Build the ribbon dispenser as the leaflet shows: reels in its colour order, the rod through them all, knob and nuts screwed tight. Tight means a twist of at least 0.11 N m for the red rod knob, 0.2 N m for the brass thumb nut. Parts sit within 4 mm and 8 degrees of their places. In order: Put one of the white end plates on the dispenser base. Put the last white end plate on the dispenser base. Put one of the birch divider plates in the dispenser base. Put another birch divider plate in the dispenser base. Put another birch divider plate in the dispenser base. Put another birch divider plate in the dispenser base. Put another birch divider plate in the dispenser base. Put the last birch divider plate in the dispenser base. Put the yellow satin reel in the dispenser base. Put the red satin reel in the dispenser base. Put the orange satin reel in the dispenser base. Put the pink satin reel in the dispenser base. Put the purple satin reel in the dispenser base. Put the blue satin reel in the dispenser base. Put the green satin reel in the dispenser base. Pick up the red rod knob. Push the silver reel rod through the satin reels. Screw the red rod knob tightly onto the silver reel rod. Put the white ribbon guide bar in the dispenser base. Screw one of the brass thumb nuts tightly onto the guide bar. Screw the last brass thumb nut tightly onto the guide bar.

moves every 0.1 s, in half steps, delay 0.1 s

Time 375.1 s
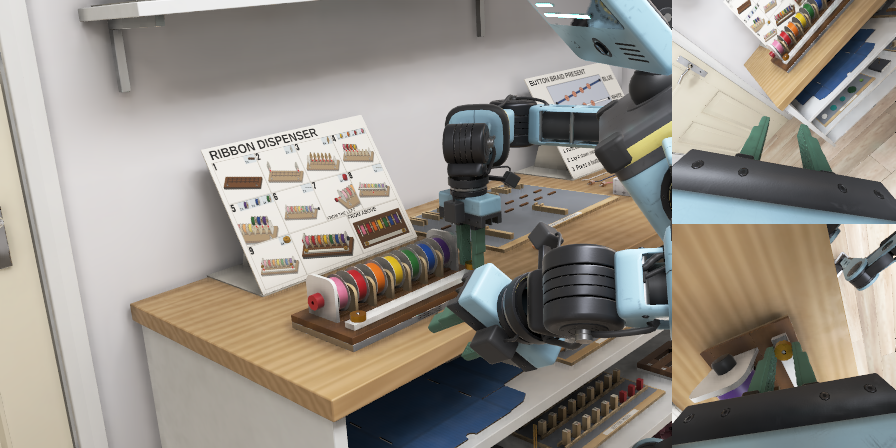C516 R549618583499600499533500406023e583569653 L525595459455550574571571495040e624561398

R498500502502616500500
R498500502500618500500e502494502
R498500502502618500500
R500500502502616500500
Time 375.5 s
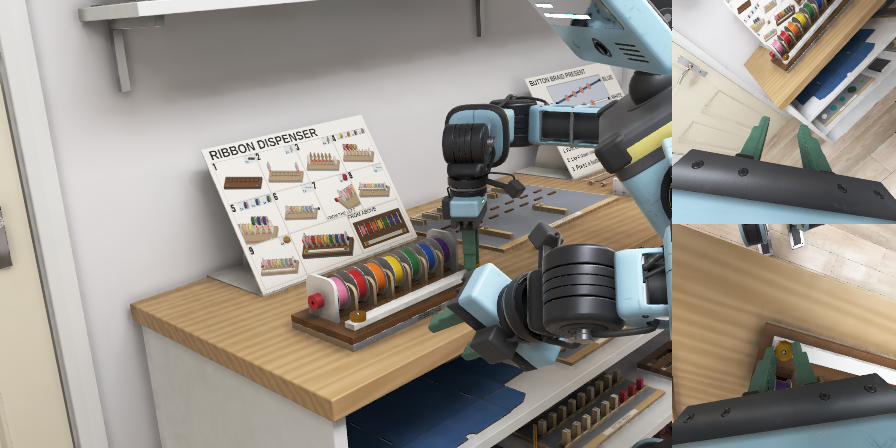C516 R549618584499600500450499413023e583568653 L525595459455550574571571495040e624561398

R500500502500618500500
R500500500500618500500
R498500500502618500500e500490500
R498500500502616500500
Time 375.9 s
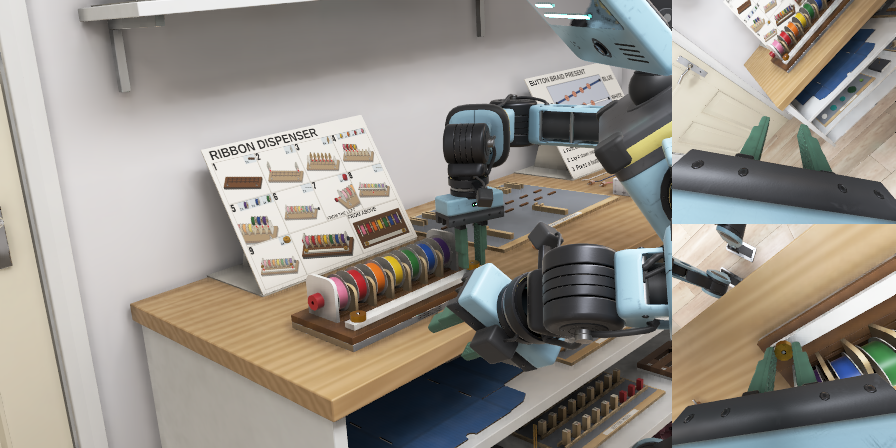C516 R549618584499600499401499483023e584568653 L525595459455550574571571495040e624561398

R498500500500616500500
R498500500500618500500
R498500500500618500500
R498500500500616500500e500492500
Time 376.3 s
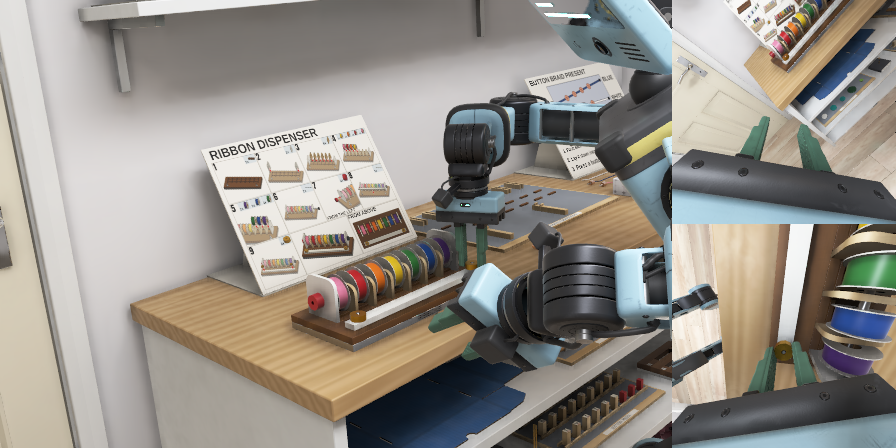C516 R549618584499600500424500565023e584567653 L525595459455550574571571495040e624560398

R496500499500616500500
R496500499500616500500
R496500499500616500500
R496500499500618500500e499490496
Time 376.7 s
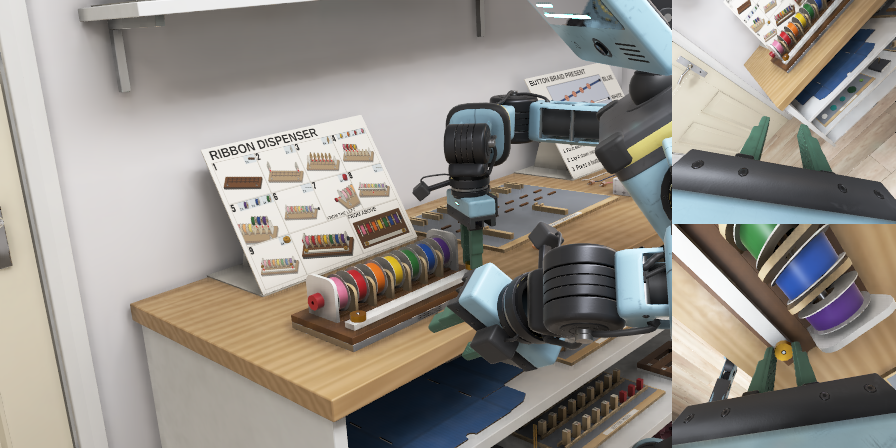C516 R549618584499600499499501600023e584566653 L525595459455550574571571495040e624561398

R496500499500618500500
R496500499500616500500
R496500501500618500500
R496500501500616498500
